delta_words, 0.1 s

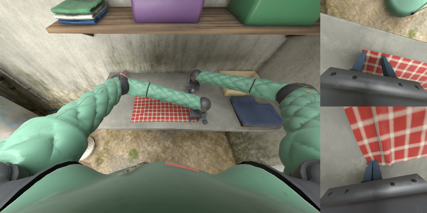R 267 737 650, 0 100 3, -100 0 0, 1. L 258 731 381, 1 100 3, -100 1 0, 44. Base. Head 0 55. Camera 1571, 0 82 57, 100 0 0

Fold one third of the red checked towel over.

R down 1 tipaway 0 open 4 L down 3 tipaway 0 B500500500 E501500
